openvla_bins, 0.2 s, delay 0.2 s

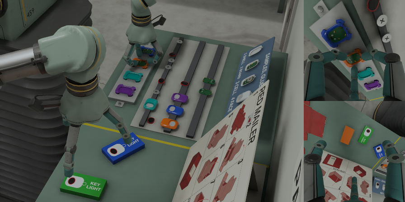R -132 85 994, -2 75 67, 36 -62 70, 142, tips 0 -82 147, 71 41 147, -71 41 147. L -34 -129 1553, -1 75 66, 96 20 -21, 38, tips 0 27 132, 23 -13 133, -23 -13 133. Camera 946, 2 -75 -66

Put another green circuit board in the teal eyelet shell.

128 128 128 128 128 128 255 128 128 128 128 128 128 128 128 128 148 135 115 128 129 129 68 128 128 128 128 128 128 128 128 128
